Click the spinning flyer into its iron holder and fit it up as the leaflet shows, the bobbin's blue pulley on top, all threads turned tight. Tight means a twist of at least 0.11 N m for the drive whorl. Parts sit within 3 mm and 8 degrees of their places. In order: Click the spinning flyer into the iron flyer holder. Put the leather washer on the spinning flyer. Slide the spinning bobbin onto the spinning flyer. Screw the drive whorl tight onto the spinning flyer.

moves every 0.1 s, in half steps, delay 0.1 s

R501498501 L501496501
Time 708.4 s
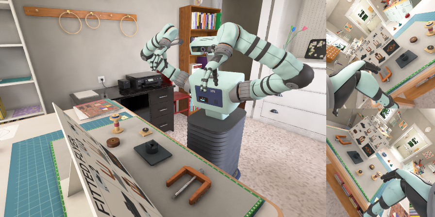C522 R496530480500600500431500427081t513490603i518589604m503590605e473517554 L543538403500600500569500573081t513510603i518411604m503410605e622531403

B503503498
B511510492
L501500499 B522519484
B532527477
B540533472
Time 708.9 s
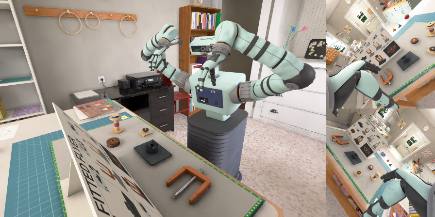C522 R494530474500600500428500430081t513490603i518589604m503590605e474517547 L537538395500600500572500570081t513510603i518411604m503410605e616531390

B544536470
B544536469
R505494510 B541534471
B535530475
B527523481
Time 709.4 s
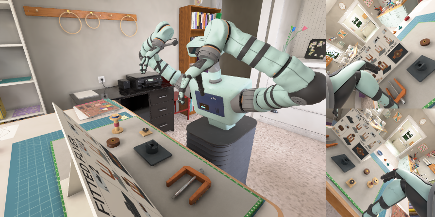C522 R485531455500600500421500439081t513490603i518589604m503590605e474517532 L519539371500600500579500561081t513510603i518411604m503410605e598530360

B517514488
hold
hold
hold
hold
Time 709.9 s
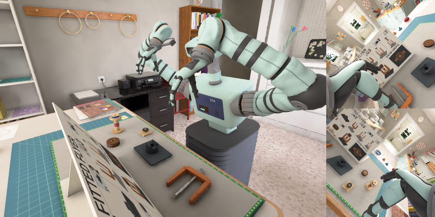C522 R483530454500600499420499440081t513490603i518589604m503590605e473517529 L516538369500600500580500560081t513510603i518411604m503410605e594530354

hold
hold
hold
hold
hold
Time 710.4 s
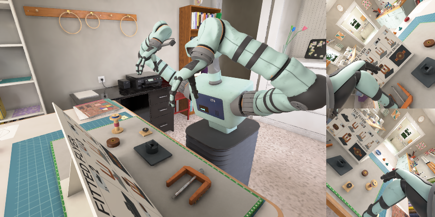C522 R483530452500600500420500440081t513490603i518589604m503590605e473517529 L515538368500600500580500560081t513510603i518411604m503410605e594530354

hold
R502496501 L502496501
R503484502e505486504 L503484502e505482507
R506468505499500502500e514466511 L506466505499500502500e514460511
R509454507e517452514 L509452507e516448515
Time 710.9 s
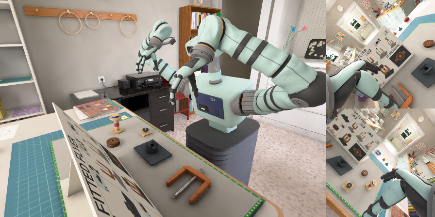C522 R483527453500600500420499440081t513490603i518589604m503590605e475513530 L516535368500600500580500560081t513510603i518411604m503410605e595526356

R509446507e518448509 L508444506e510444516
R503446502e517448508 L503446502e506446515
R498456499e512452507 L500456500e506452512
R497460498e512454507 L498458499e507454511
R500458500e512456507 L500460500e507454511
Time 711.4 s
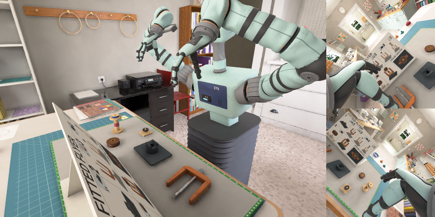C522 R484514453499600500420499440081t513490603i518589604m503590605e480498533 L517521369500600500580500560081t513510603i518411604m503410605e599510360

R500460503e511458506 L502460501e505458509
R500462503e509458505 L500460503e503458510
R502460501e509458505 L499462502e503458510
R500460500e510458503 L500460500e503458510
R498464499e509460502 L501462498e501462508
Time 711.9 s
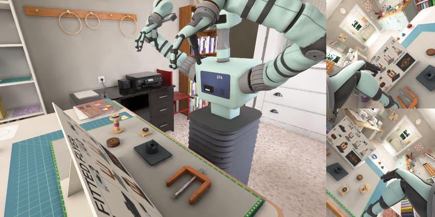C522 R484503453499600500420499440081t513490603i518589604m503590605e483486535 L516510368500600500580500560081t513510603i518411604m503410605e600498363

R498466499e508462503 L498468499e501462508
R498474499500500500500e505464504 L497476500500500500500e501466506
R497488500e502478501 L498488499e499480502
L500498500
hold
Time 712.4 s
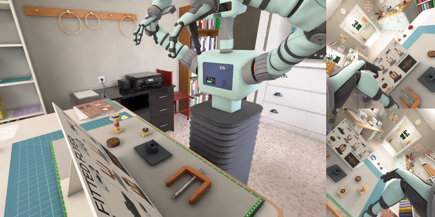C522 R483498453499600500420500440081t513490603i518589604m503590605e485479536 L516506368500600500580500560081t513510603i518411604m503410605e601491364

L502494501500500500500
R502496501500500500500
hold
E501512
L503496502 E504539
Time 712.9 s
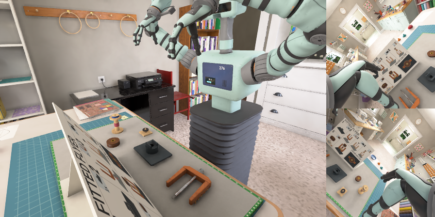C522 R483498453500600500420500440081t513490603i518589604m503590605e485479536 L516506368500600500580500560081t513510603i518411604m503410605e601491364

R503496502 E508571
E510597
E511606
E510595
E507566
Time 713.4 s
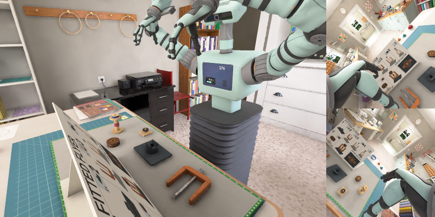C522 R483498453500600500420500440081t513490603i518589604m503590605e485479536 L515506368500600500580500560081t513510603i518411604m503410605e601491364

hold
hold
R501496501
hold
hold
hold
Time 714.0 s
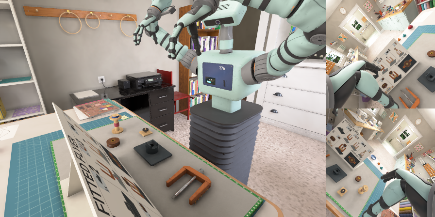C522 R483498453500600500420500440081t513490603i518589604m503590605e485479536 L516506368500600500580500560081t513510603i518411604m503410605e601491364

L505520494503512500500t500499500i500501500m500501500
L509546487506524500500t500494501i500506501m500507500
L510562480506530500500t500489501i500512501m500512500
L511568478506534500500t500485501i500514501m500512500
L511570478506536500500t500487500i500512500m500512500
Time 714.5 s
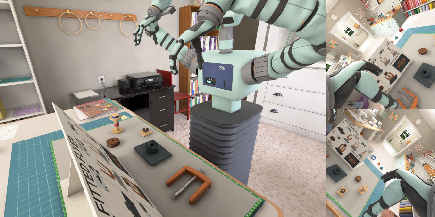C522 R483498452500600500420500440081t513490603i518589604m503590605e485479536 L517519364501600504591498541066t513500605i518422606m503421605e607501359

L511568478506534500500t500488500i500511500m500512500
L510568480506534500500t500489500i500511500m500512500
L512570481506536500500t500494500i500504500m500505500
L511570478506536500500t500495500i500504500m500505500
L510570480508534499500t500491499i500506499m500503499
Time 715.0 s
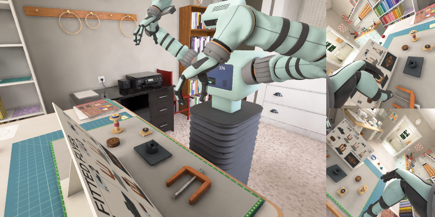C522 R483498453500600500420500440081t513490603i518589604m503590605e485479536 L520540358503600509600496507041t513487605i518434606m503434605e613514355

L510570480507534498500t500499500i500502500m500502500
L510570480506536500500t500495499i500505499m500503499
L509570481506536500500t500503500i500498500m500501500
L510570480506534500500
L510570480506534500500m500499501
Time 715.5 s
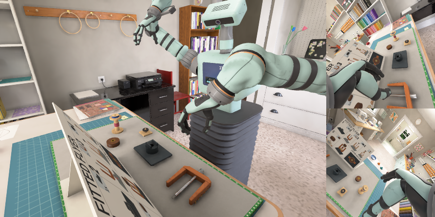C522 R483498452500600500420500440081t513490603i518589604m503590605e485479536 L523560351508599514596496474034t513484604i518437605m504437605e611527354

L510570480506536500500
L510570480504536498500
L509570481504534498500
L509568481506534500500
L510568482504534501500
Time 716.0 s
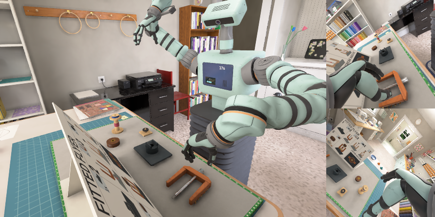C522 R483498452500600500420500440081t513490603i518589604m503590605e485479536 L525580345513598516582499443036t513485604i518436605m503436606e602539355

L509560484503530500500
L506546487501524499500
L505524494501514499500
hold
hold
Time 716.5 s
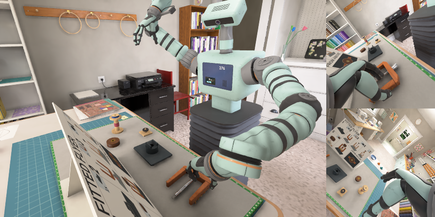C522 R483498452500600500420500440081t513490603i518589604m503590605e485479536 L527592342516597517570501429036t513485604i518436605m504436606e594544358

L500496503497500500500
hold
hold
hold
L503496503
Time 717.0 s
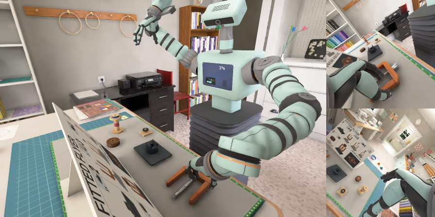C522 R483498452500600500420500440081t513490603i518589604m503590605e485479536 L526592342516597516570500429036t513485604i518436605m504436606e593544358

L503504503t500495500i500504500m500506499
L503516503
L502524504i500504500m500505500
L502522504t500496500i500504500m500504500
L501516501t500497500i500504500m500504500
